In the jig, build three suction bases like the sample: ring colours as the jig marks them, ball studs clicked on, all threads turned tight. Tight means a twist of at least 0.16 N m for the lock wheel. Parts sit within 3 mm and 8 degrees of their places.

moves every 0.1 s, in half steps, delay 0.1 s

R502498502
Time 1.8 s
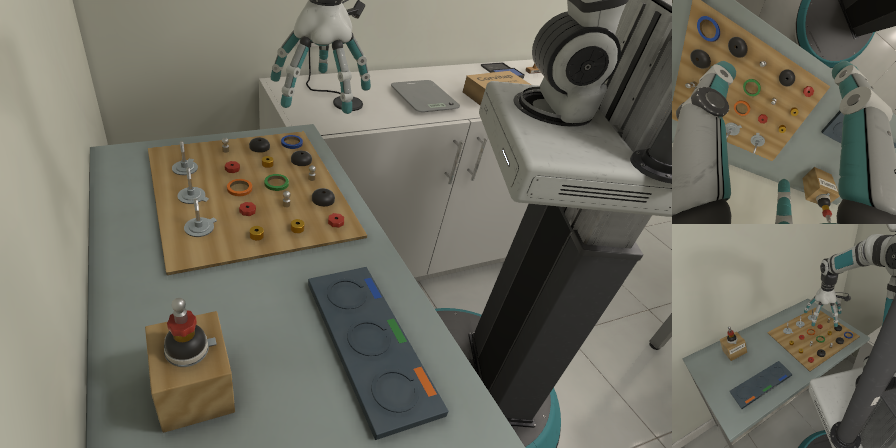C540 R500597463500600500496500400158t500410647i585472647m553573647r447573647l415472647e590486463

B502496500
B507484500
B514470500
B520458500
B523452500
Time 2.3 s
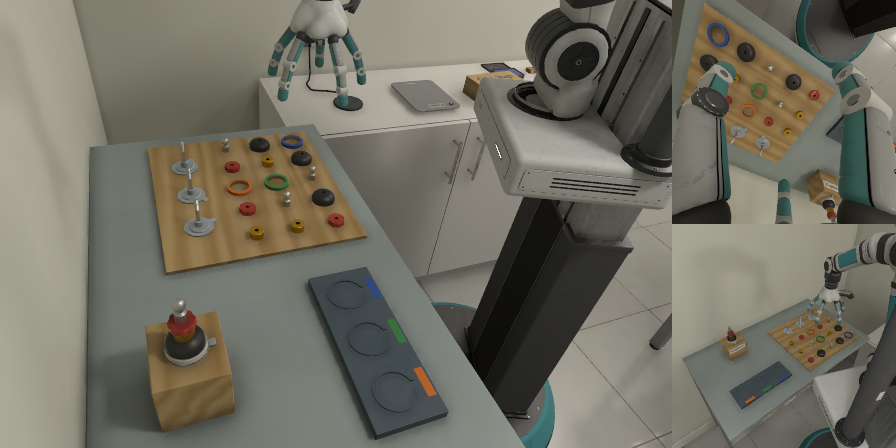C540 R496597474500600500496500400158t500410647i585472647m553573647r447573647l415472647e585486474

B522453500
B519460500
B513473500
B506488500
hold
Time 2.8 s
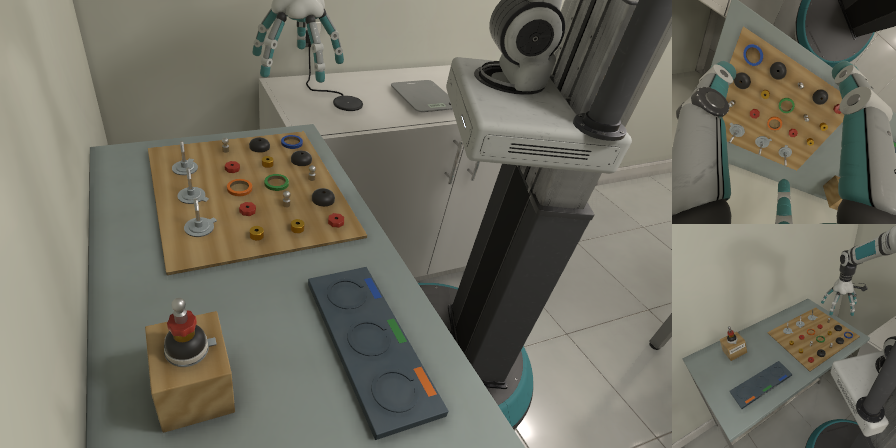C540 R487597494500600500496500400158t500410647i585472647m553573647r447573647l415472647e578486493

hold
hold
hold
hold
hold
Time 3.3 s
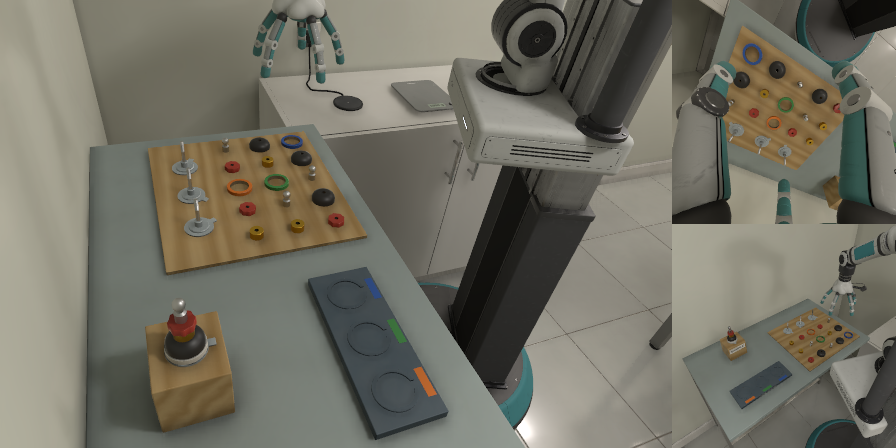C540 R488597492500600500496500400158t500410647i585472647m553573647r447573647l415472647e577486492

hold
hold
R492506496500508500500t500503500i497501500m498498500r502498500l503501500
R480516488500516500500t500506500i494502500m496495500r504495500l506502500
R464528478500526500500t500510500i491503500m494492500r506492500l509503500
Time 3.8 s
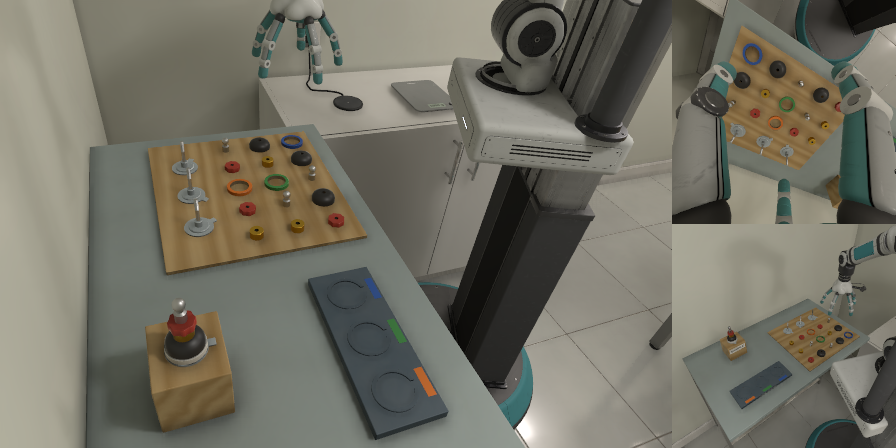C540 R486599491500600500490500400158t500413647i582473647m551570647r449570647l418473647e574487492

R452538472500534502500t500511500i490503500m494491500r506491500l510503500
R442546467500536502500t500509500i490503500m494491500r506491500l510503500
R436550463498536502500t500507500i490503500m494491500r506491500l510503500
R436550463498536500500t500505500i490503500m494491500r506491500l510503500
R436550463500536500500t500505500i490504500m494491500r506491500l510504500
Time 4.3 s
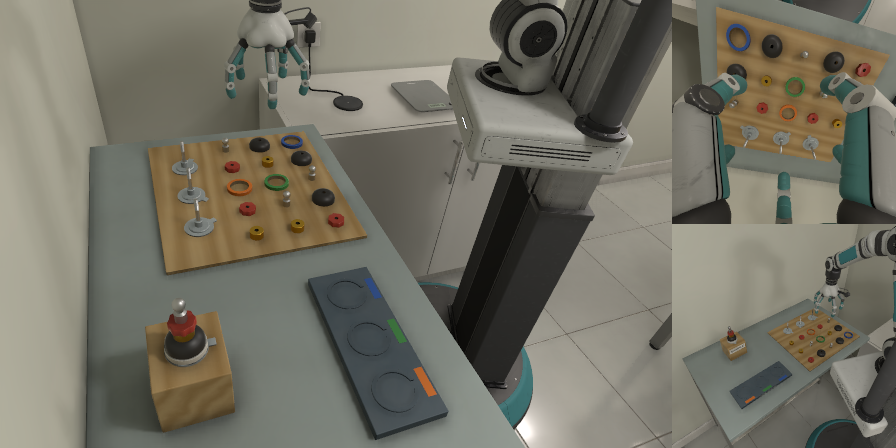C540 R469611482501600500459500409127t500427647i568478647m542557647r458557647l432478647e556495489

R436550463500536502500t500506500i490504500m493491500r506491500l510504500
R436552461500536502500t500507500i490504500m493491500r507491500l510504500
R436552463500536502500t500508500i489503500m493491500r507491500l511503500
R434550463498536502500t500509500i489503500m493491500r507491500l511503500
R434550463498536502500t500509500i489503500m493491500r507491500l511503500
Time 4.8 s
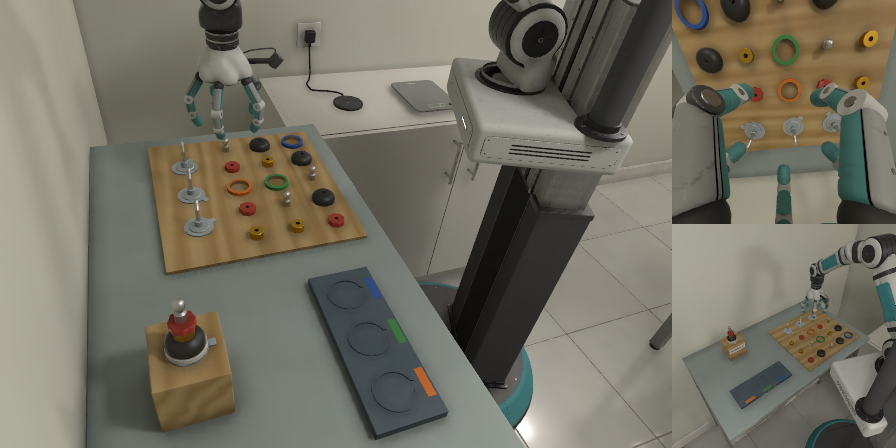C540 R451626471501600500431501428099t500437647i553483647m532544647r468544647l447483647e537509483

R436550463500536502500t500509500i489504500m493490500r507490500l511504500
R442548467500536502500t500508500i489504500m493490500r507490500l511504500
R452542472500538502500t500509500i488504500m493490500r507490500l512504500
R466534480498538502500t500510500i488504500m493490500r507490500l512504500
R480526488498534502500t500511500i494502500m496495500r504495500l506502500
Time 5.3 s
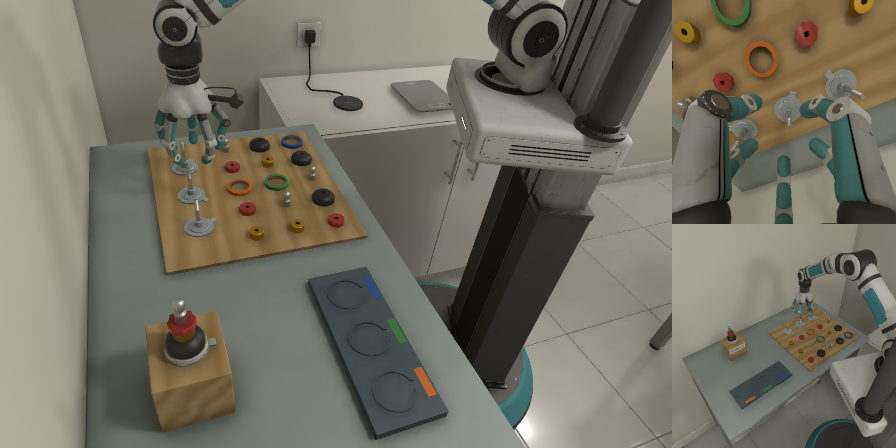C540 R436638462501600500410501456067t500451647i537488647m522531647r478531647l463488647e524526478

R492516496500528502500t500512499i494502499m497496499r503496499l506502499
R498510500500520502500t500512499
R502502502500512500500t500504499i493502498m496494498r505494498l507502498
R502500502500504500500t500515494i476507489m486480489r515480489l524507489
R502498502t500501500i500500501m500500501r500500501l500500501
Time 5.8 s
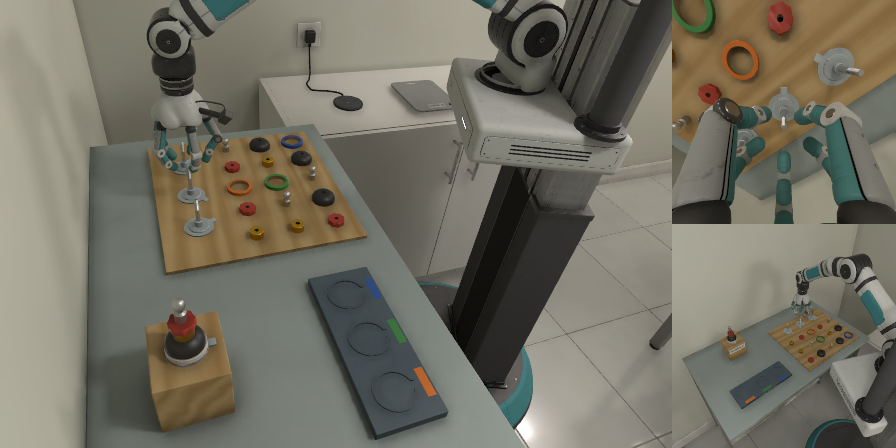C540 R435641461500600500404500471043t500465645i526492645m516522645r484522645l474492645e523529478

Rt500502501i505498502l495498502
Rr492511505
Rm504505502
R504496502
R504496504
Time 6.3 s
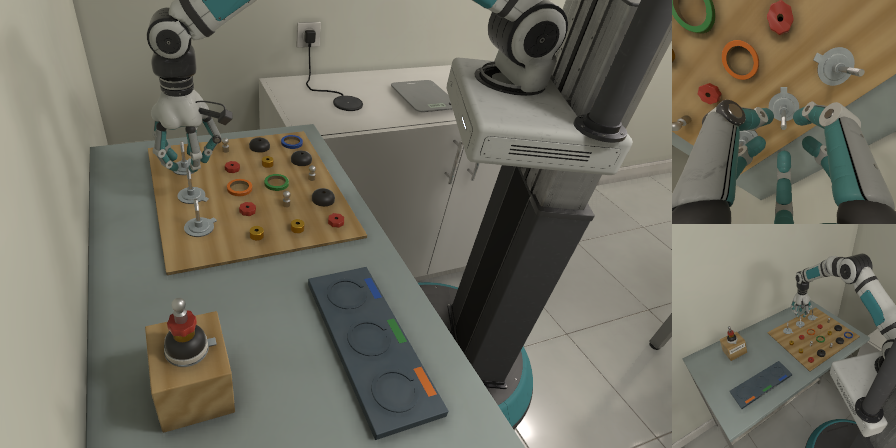C540 R435641461500600500404500471049t500467646i530490646m519526647r481526646l470490646e523529478

R504496504
hold
hold
R502512502t500501500i499501500m498498500r501499500l501501500
R502530502t500504500i496502500m496495500r503496500l504502500
R500550502t500504500
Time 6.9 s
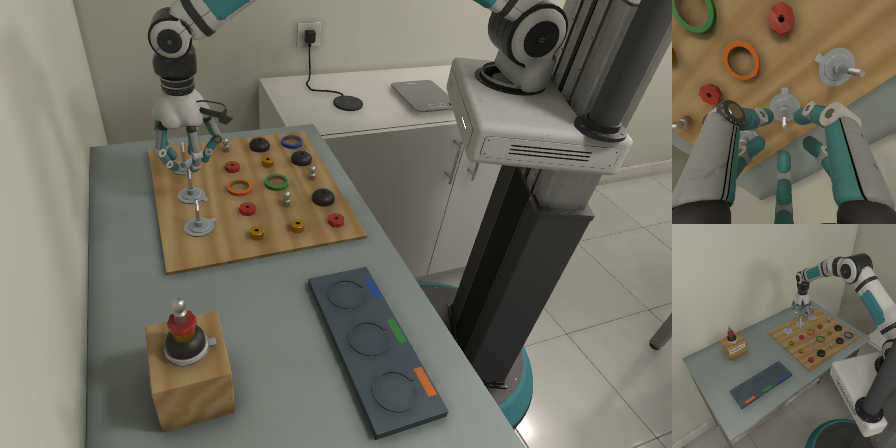C540 R435643462500600500404500471048t500467646i530490646m519525647r481526646l470490646e522530478

R500562502t500504500i496501500m496495499r503496500l504501500
R502558502t500504500i495501500m496495499r503496500l505501500
R502548502t500504500m497495500r503496500
R504532502t500504500i496501500m497496500r503496500l505501500
R504520502t500504500i495502500m497496500r503496500l505502500
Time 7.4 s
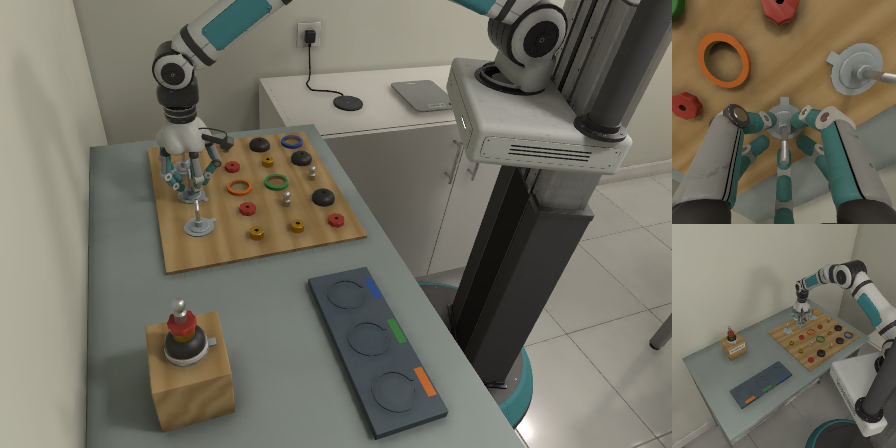C540 R435658462500600501404500471033t500474646i524492647m513518647r485520647l476492647e518538477

R502506500t500504500m497496500r503496500l505502500
Rt500504500i495502500m497496500r503496500l505502500
R502498502t500504500i495502500m497496500r503496500l505502500
Rt500504500i495502500m497496500r503496500l505502500
Rt500504500i495502500m497496500r503495500l505502500
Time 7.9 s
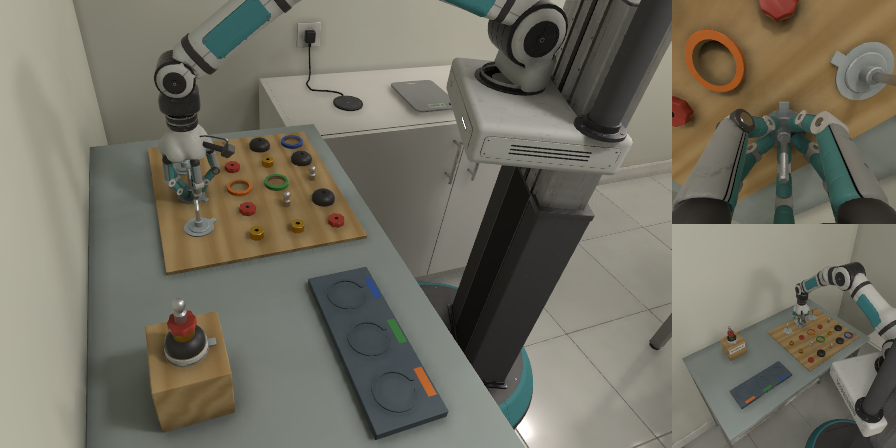C540 R435660462500600500404500471020t500480646i518494647m509513647r489515647l483494647e518539477

Rt500505501i495502500m497495500r503495500l505502500
Rt500505501i495501500m499499500r503495500l503501500
Rt500505500i494501499r501499499l501500499
Rt500502499i497501499m497496498r502497498l504501498
Rt500506496i491503495m492490494r506491494l511504494
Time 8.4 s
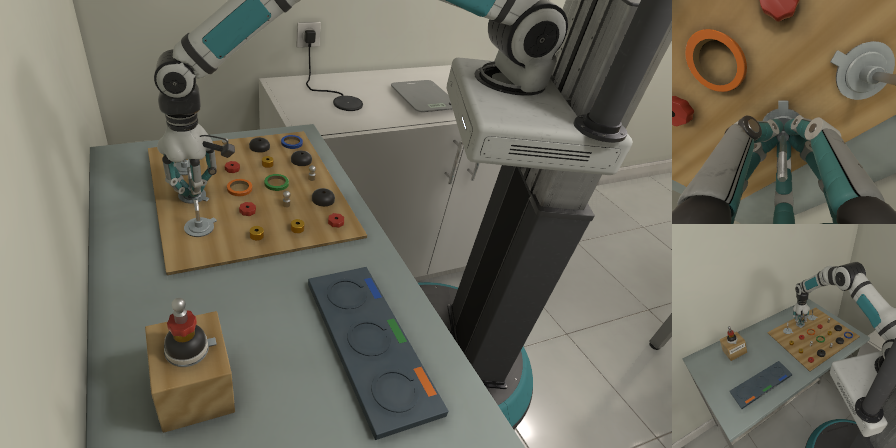C540 R435660462500600500404500471013t500485648i513496648m508511648r491512648l485495647e518539477

Rt500511493i485505490m489484489r511485490l518506490
Rt500513492i482506487m487482486r513483487l521507487
R502494502
R502480502498498500500r512484488
R502460502498494500500i483506489m488484487l519507488
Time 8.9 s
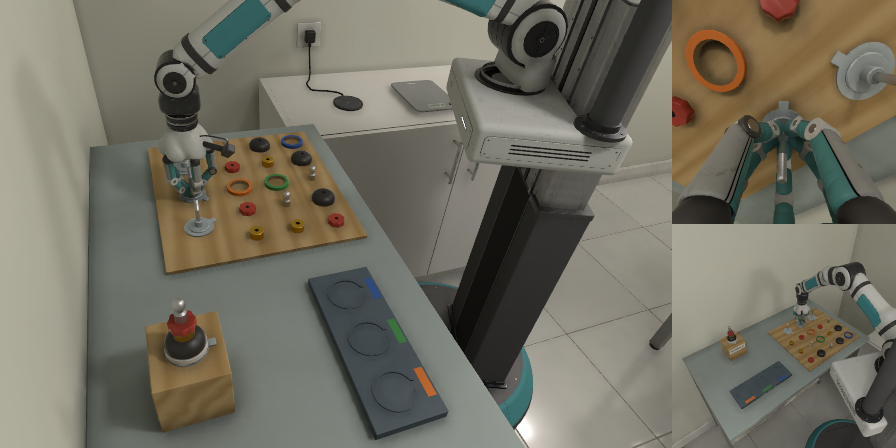C540 R435658462500600500404500471010t500486646i512496646m507509647r493510647l487495647e518538477

R502432502500492500500
R502414500500490500500
R506414496500488500500
R514430488500490500500
R532454468500490500500
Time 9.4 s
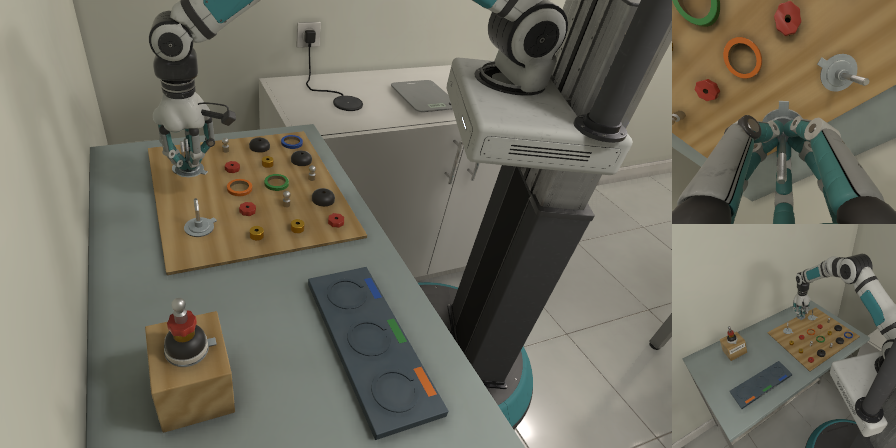C540 R436639460500600500408500462010t500486646i512496646m507509647r493510647l486495647e524527478

R549476448500488500500
R565492431500488500500
R573500423500490500500
R575504421500490500500
R575504421500488498500
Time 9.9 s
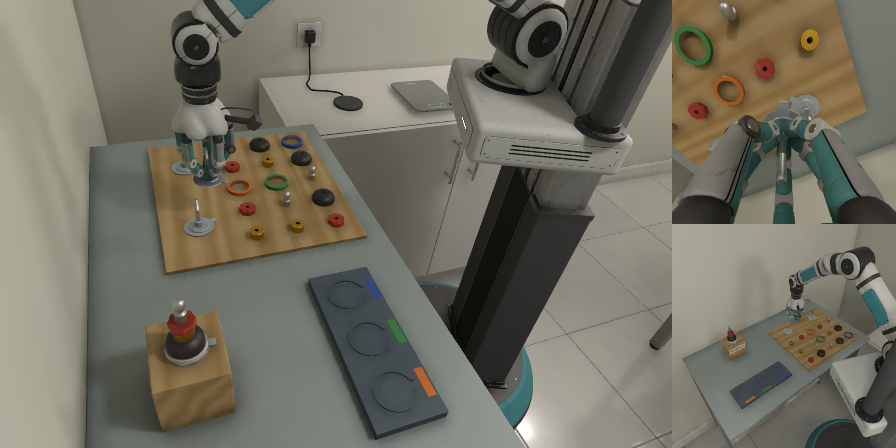C540 R453637442499600500412500453010t500486646i512496646m507509647r493510647l486495647e533517469

R575502423498488498500
R575502421498488500500
R577504421500490500500
R575504419500490500500
R575502421498488500500i483507489r511484488l519508488
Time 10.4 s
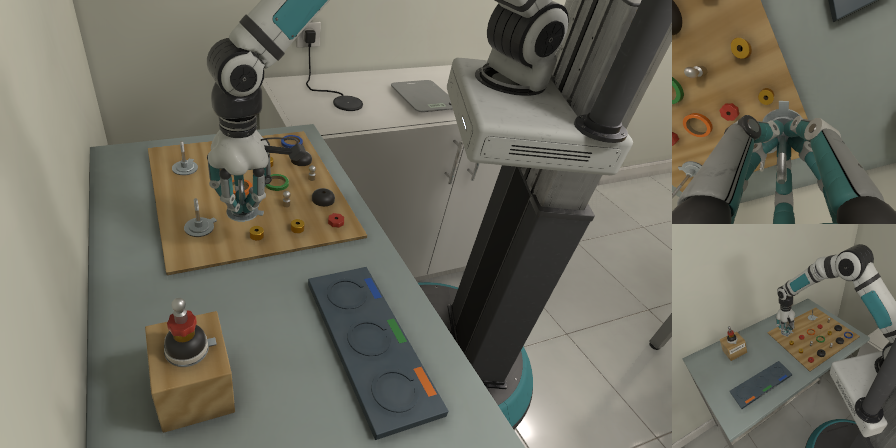C540 R473639420500600500417500444010t500486646i512496646m507509647r493510647l486495647e542512460

R575502421498488500500
R575504421500488498500
R575504421500490498500
R575504421498490500500
R575502421498488500500
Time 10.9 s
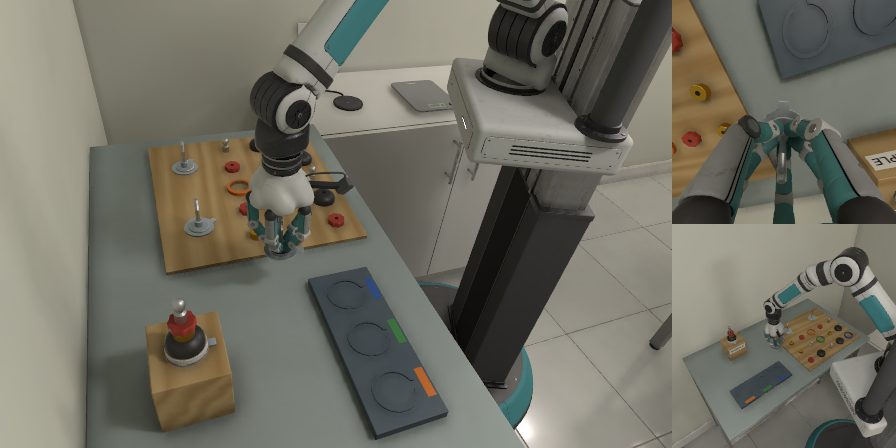C540 R492641398500600500424500435010t500486646i512496646m507509647r492510647l486496647e551511450

R575502421500488500500
R575502421500488500500
R575504421498490498500
R575504421498490498500
R573502421498488500500
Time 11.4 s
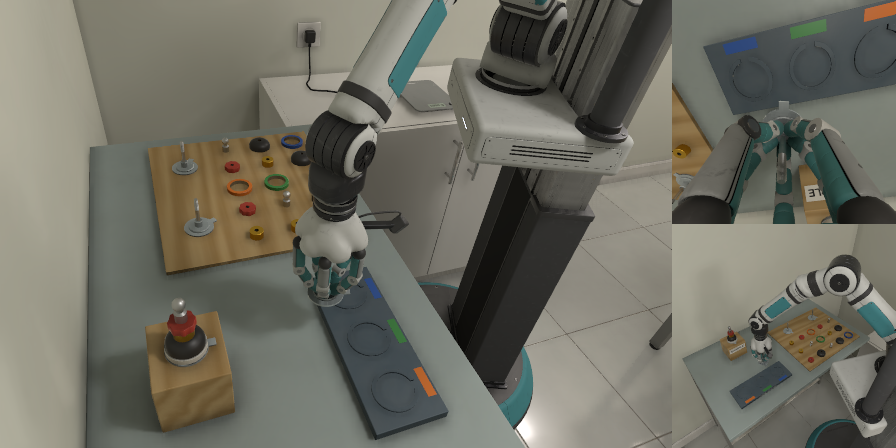C540 R512642376500600500431500428010t500486646i512496646m507509647r492510647l486496647e559513439

R575502421500488500500
R575502421500488500500
R573504423498490500500
R567512429498490500500
R557522441500488500500
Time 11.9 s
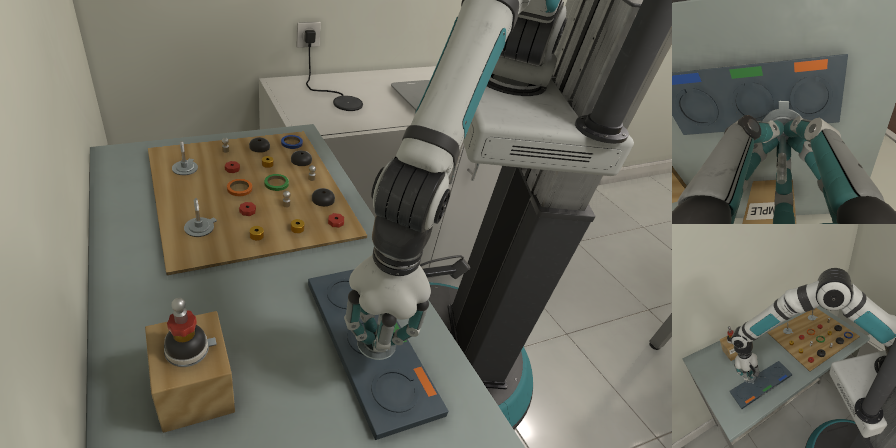C540 R532644355500600500439500421010t500486646i512496646m507509647r492510647l486496647e567519428

R538532462500488498500
R520536482498490498500
R508528496498492500500
R502516500498494500500
R500506502
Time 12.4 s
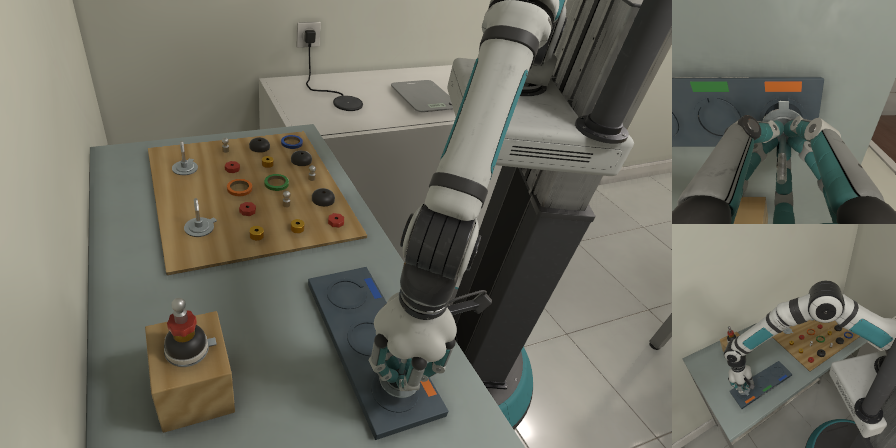C540 R537652349500600500446500416010t500486646i512496646m507509647r492510647l486496647e569525423

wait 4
Rr511483488l519509488
R500498502
hold
hold
hold
R500504502500498502500
R500512500500496502500
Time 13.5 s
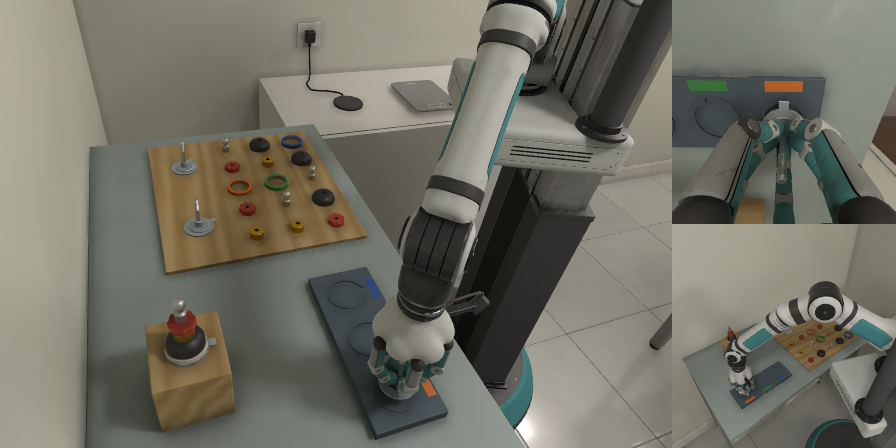C540 R537653349500600500447500415010t500486646i512496646m507509647r492510647l486496647e568526423

R502516500500496500500
R502518502
R502516504
R502512504
R500508502
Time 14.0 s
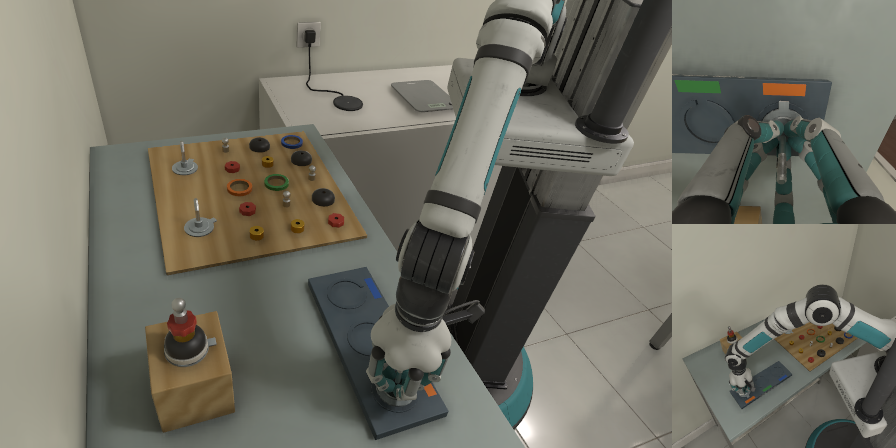C540 R537658349500600500448500414010t500486646i512496646m507509647r492510647l486496647e568529421

R500506502
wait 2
R502500502t500506496i491504495m494492494r506491494l510504494
Rt500499500i499500500m500499500r500499500l501500500
R502498502i501500500m500501500r500501500l499500500
Rm500501500r500501500
Rt500500499i501500499m500501499r500501499l499500499
Rt500499499m501501499r499501499
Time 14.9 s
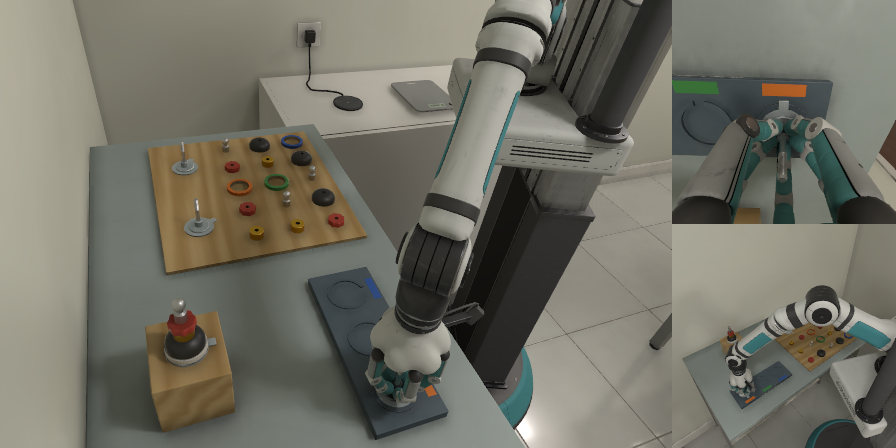C540 R537658349500600500448500414014t500484647i514496647m508511647r491512647l484495648e568529421

Rt500495499i505498499m503504499r497504499l495499499
R500492502t500491500i508497500m507509499r494508499l492497499
R500472502t500489501i511496500m507510500r493509500l490497500
R502450502500498500500t500489501i512496501m508511501r493510501l489496501
R502428504500494500500t500490501i511497501m506509501r494509501l491497501
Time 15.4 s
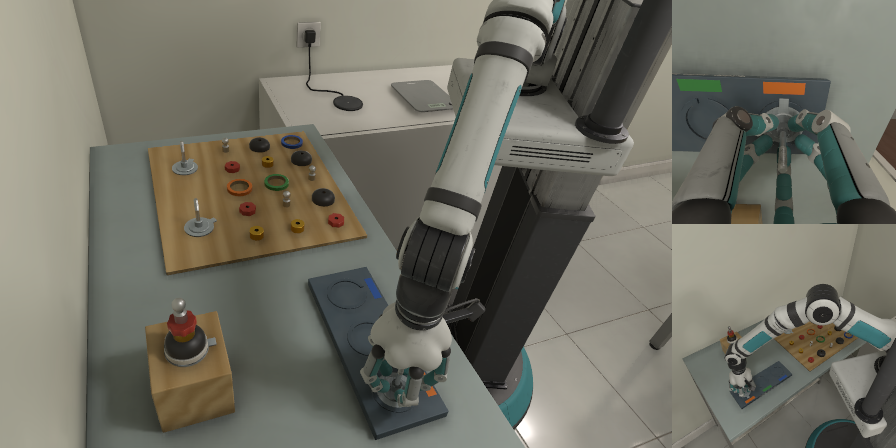C540 R537653349500600500449500414036t500473647i524492646m515520646r485521646l475492647e568526423

R498418506500492500500t500495500m504506500r496506500l494498500
R486428516500492500500i504499500
R472452530500492500500
R450474548500492500500
R433488565500494500500
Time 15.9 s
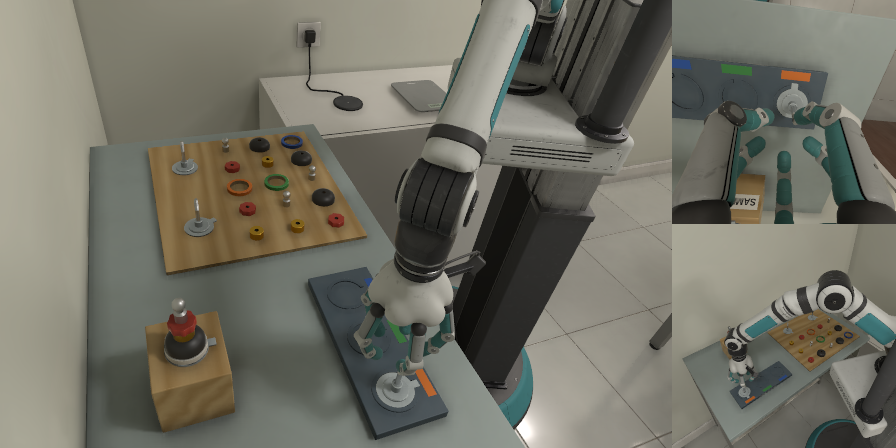C540 R530638355500600499455499411049t500468647i531490647m519526647r481526646l470490647e568516430

R423496575500494500500
R423498577502492500500
R423498577502492500500
R423498577500492502500
R423500577500492502500
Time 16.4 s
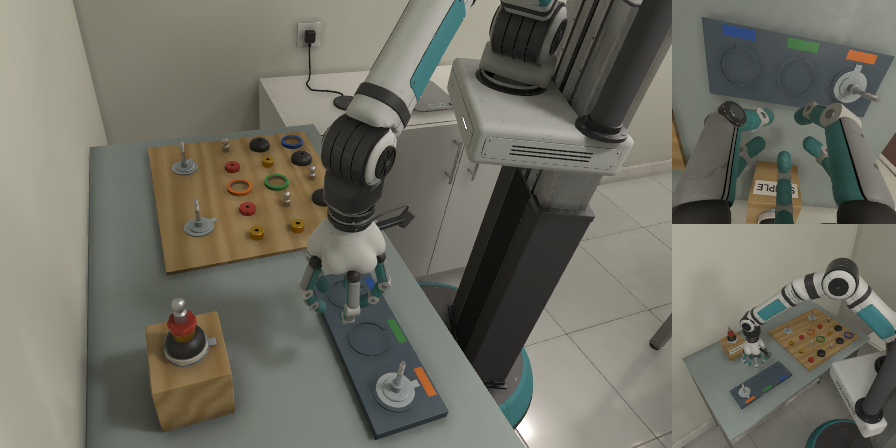C540 R509638375500600500462500408049t500468647i531490647m519526647r481526646l469490647e559513440

R423498577500492500500
R423498577500492500500
R423498577502492502500
R423498577502494502500
R423498577500494500500
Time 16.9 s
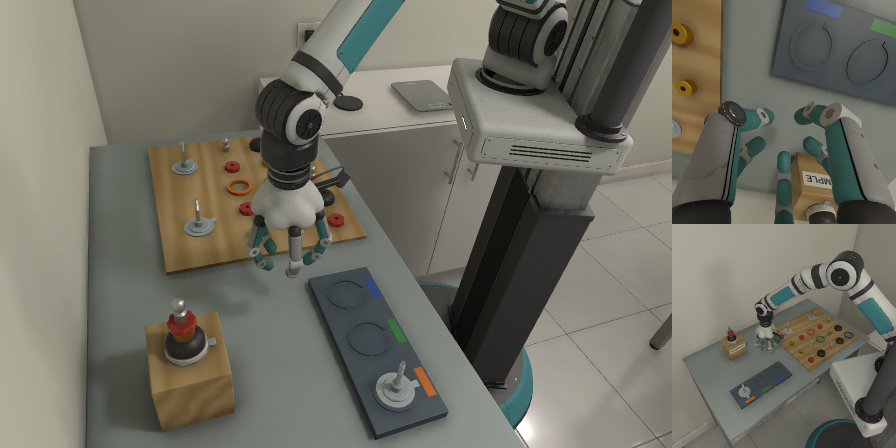C540 R488638395500600500468500405049t500468647i531490647m519526647r481526646l469490647e549513449

R423498577500492500500
R423500577500492502500
R425498575500492502500
R425498577500492500500
R423498577500494500500
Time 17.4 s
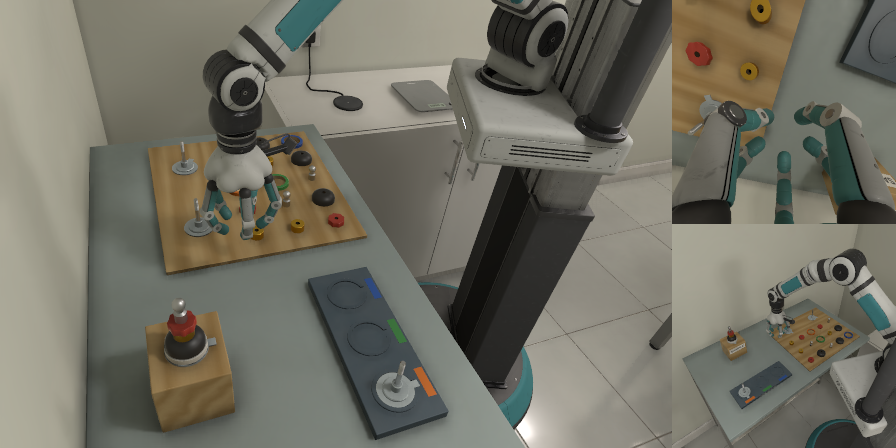C540 R466638415501600499476500403049t500468647i531490647m519526647r481526646l469490647e539517458

R423500577502494502500
R427500573502492502500
R433500567500492502500
R449504555500492502500
R464508538500494502500
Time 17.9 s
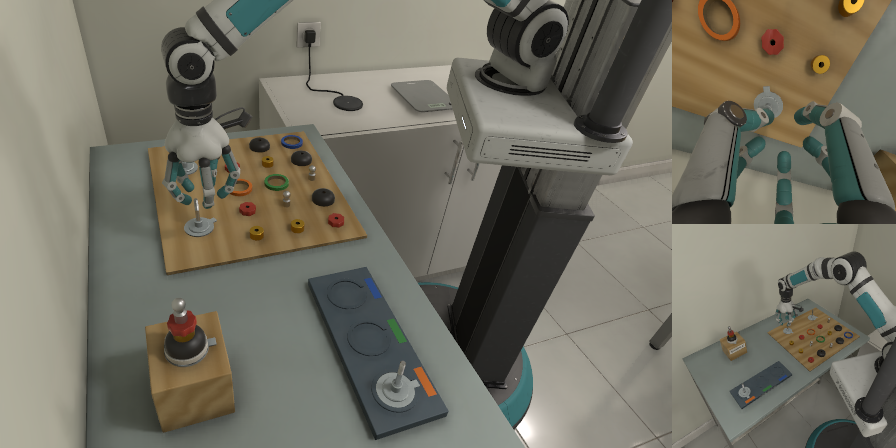C540 R447639433500600500482500402049t500468647i531490647m519526647r481526646l469490647e529524465

R482510520500494500500
R494510508500496500500
R500504504
hold
R502498502
hold
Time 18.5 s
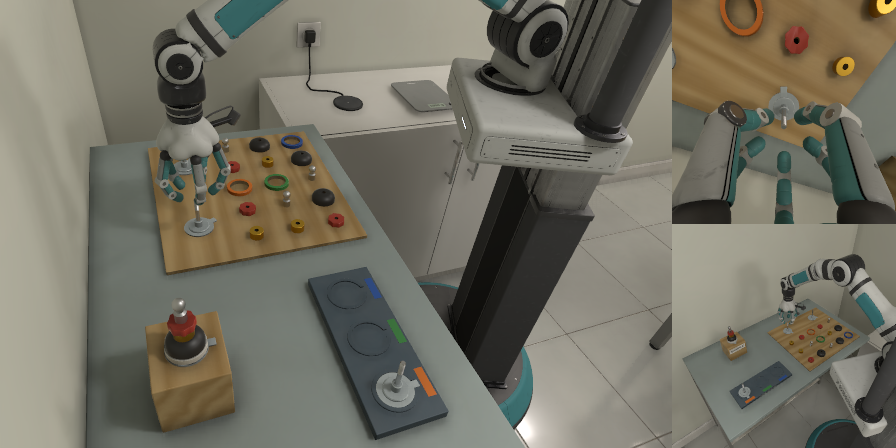C540 R445641436500600500485500401049t500468647i531490647m519526647r481526646l469490647e527526466

R502498502
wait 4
R504514502t500504500i496501500m498497500r502497500l503501500
R504532502500498500500t500505500i495501500m497496500r502496500l505501500
R502550502t500505500r502496500
R500558502t500505500i495501500m497496500r503496500l505502500
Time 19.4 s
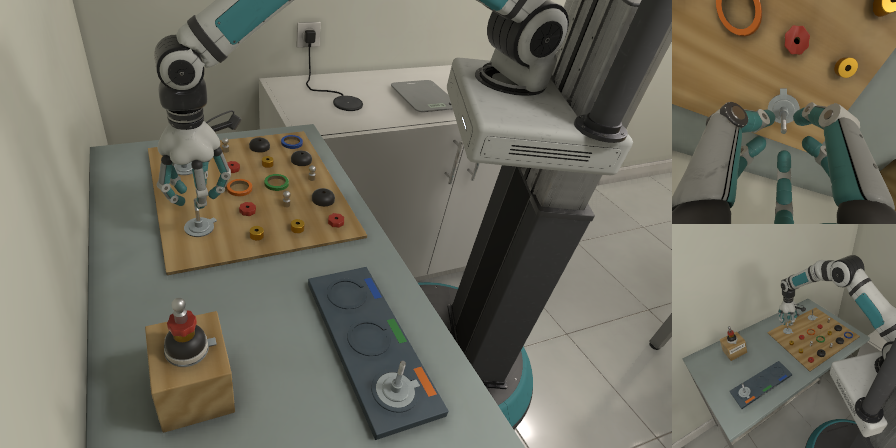C540 R445646436500600500486500401042t500472647i528491647m517524647r482524646l472491647e525530466

R502558502t500505500i495502500m497496500r503496500l505502500
R504548502t500505500i495502500m497496500l505502500
R504532502t500505500i495502500m497496500r503496500l505502500
R502520502t500505500i495502500m497496500r503496500l505502500
Rt500505500i495502500m497496500r503496500l505502500
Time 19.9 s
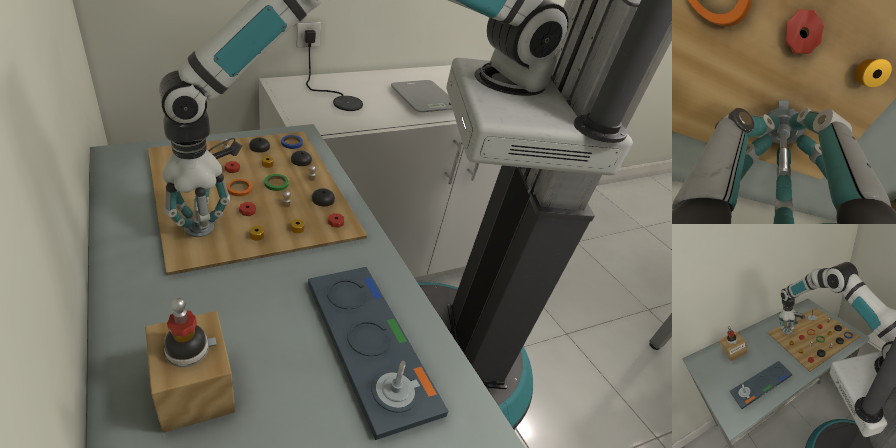C540 R445659436500600500486500401029t500479647i521493647m513519647r486519647l479493647e522536464

R502500502t500505500i494502500m497496500r503496500l505502500
Rt500505500i494502500m497496500r503496500l506501500
Rt500505500i494502500m497495500r503496500l506501500
Rt500505500i494502500m497495500r503496500l506502500
Rt500505500i494502500m497495500r503496500l506502500
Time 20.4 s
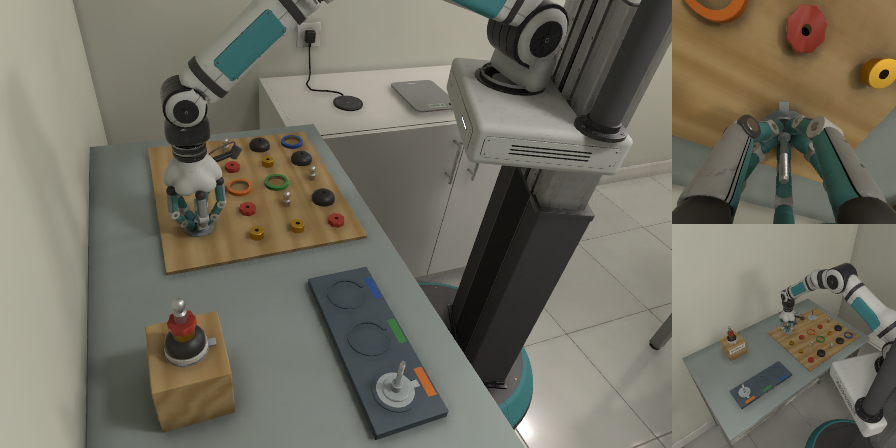C540 R445660436500600500486500401015t500486647i514496647m510513647r490514647l486495647e522537464

Rt500500499i498500499m499499500l501501499
Rt500505497i491502495m495493495r505494496l509503495
Rt500510493i484505489m491487490r509488491l515505489
Rt500514491i480507486m488484487r511485487l520506486
R502496502t500514492r511486488
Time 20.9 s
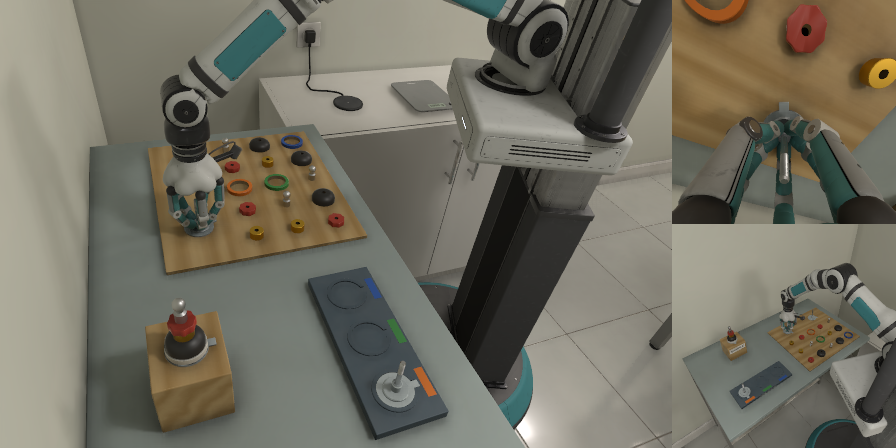C540 R445660436500600500486500401011t500488646i512496647m509511647r491512647l487496647e522537464

R506482500500502500500t500513493l519506488
R512466496500504500500t500512493
R530462480500508502500i481506488
R552470463500510500500
R570480449500510500500
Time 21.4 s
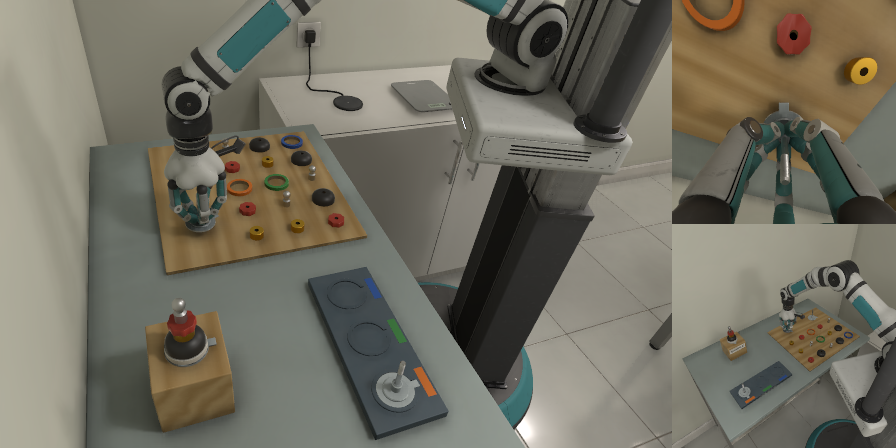C540 R449654433500600500482500402011t500488646i512496647m508511647r491512646l488496647e527530463

R579488441500510500500
R587492437500512500500
R587494437500512500500
R587494439500510500500
R587494439498510498500
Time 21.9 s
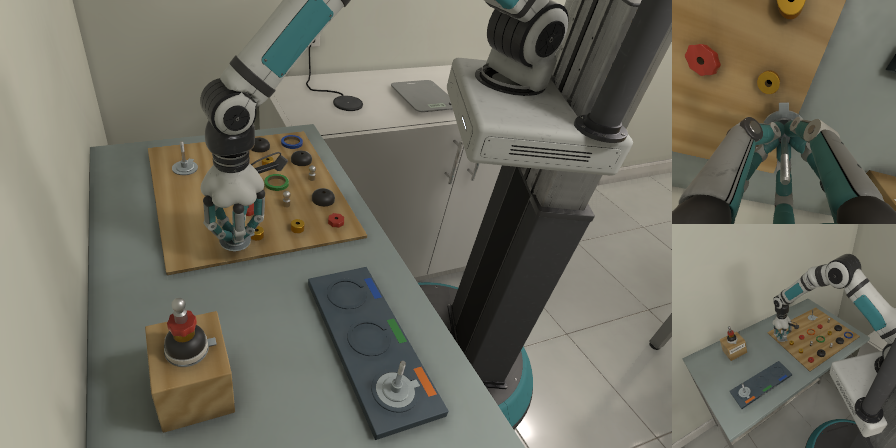C540 R471652416499600501472500404011t500488646i512496647m508511647r491512646l488496647e538520454

R585494437498510498500
R585494437500510498500
R585494437500510500500
R587494439500512500500
R587492439498512500500
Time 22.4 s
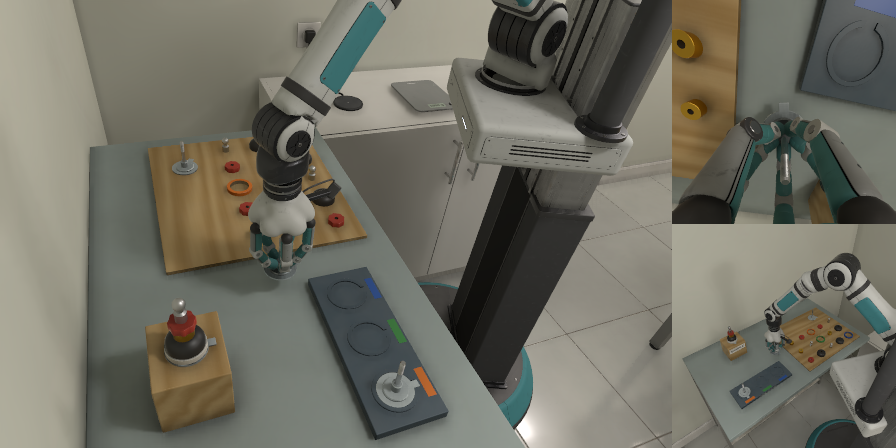C540 R493651399500600500462500407011t500488646i512496647m508511647r491512646l488496647e549515446

R587494437498510500500
R587494437500510498500
R585494437500510498500
R581494441498510500500
R575498447498510500500
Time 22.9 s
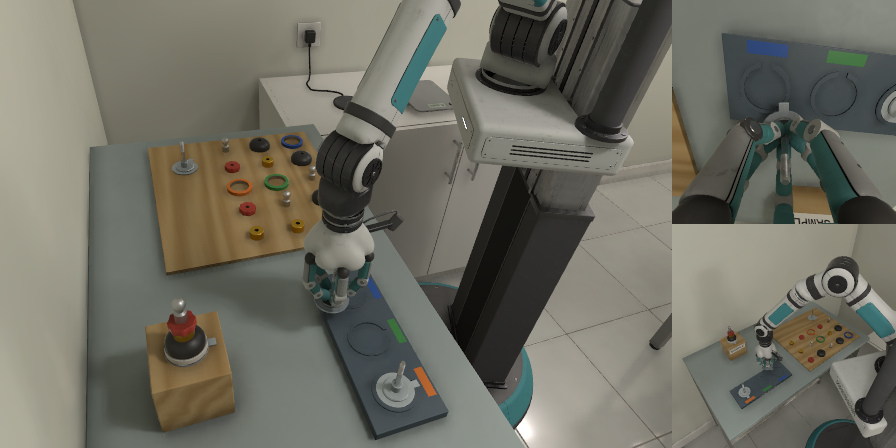C540 R516650382500600500453500412011t500488646i512496647m508511647r491512646l488496647e560514438

R560502459500510500500l519505488
R542508472500510498500
R522510486498508498500
R510508494498506500500
R504504500
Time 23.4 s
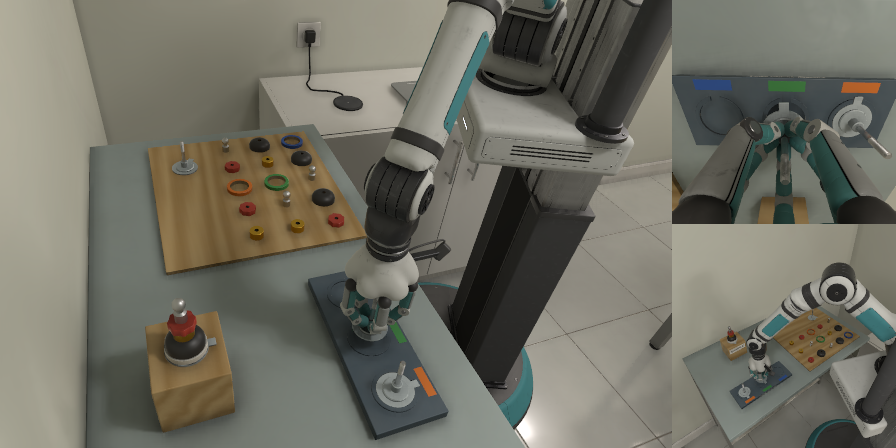C540 R528652373500600500446500416011t500488646i512496647m508511647r491512646l488496647e564515434

hold
hold
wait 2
R502504502500502500500
R502512502
R502516502
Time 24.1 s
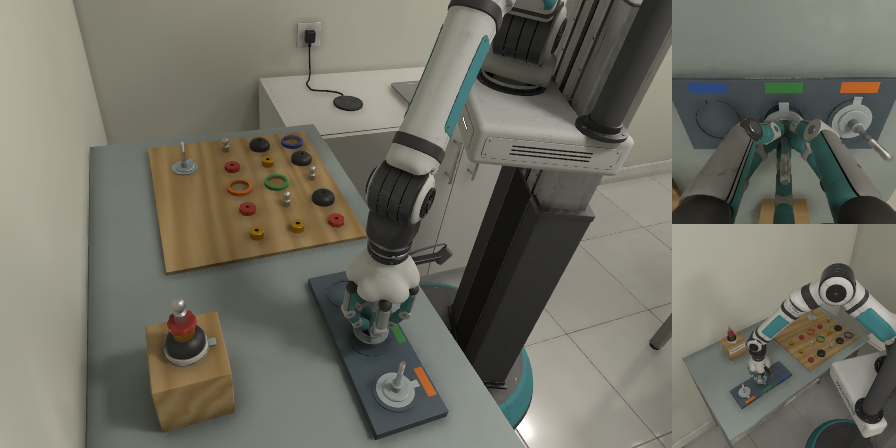C540 R528653373500600500444500417011t500488646i512496647m508511647r491512646l488496647e564516433

R502516502
R500514502
R500512502
R502508502
R502504502
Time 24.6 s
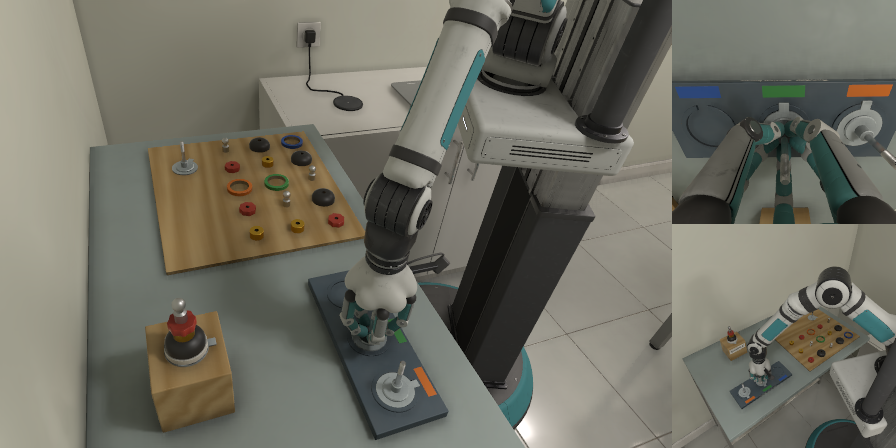C540 R528658373500600500444500417011t500488646i512496647m508511647r491512646l488496647e563519431

R502502502
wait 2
R502498502t500506497i490503494m494492495r505493495l510502495
Rt500499500i499500500m500499500r500499500l501500500
Ri501500500m500501500r500501500l499500500
R502496504m500501500
R502498504t500500499i501500499m500501499r500501499l500500499
